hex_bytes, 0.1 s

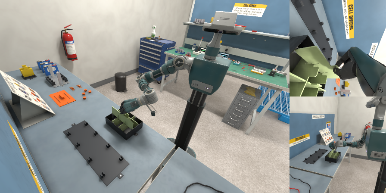R -101 583 658, -60 73 34, -66 -21 -72, 0, tips 15 39 124, 17 50 125, 6 45 63, -10 43 56, -22 42 51. Base. Camera 720, 5 56 83, 100 -8 0

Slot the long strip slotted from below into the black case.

80E80381680280A812FE6800800800800800800800800800800800800800800800800800800
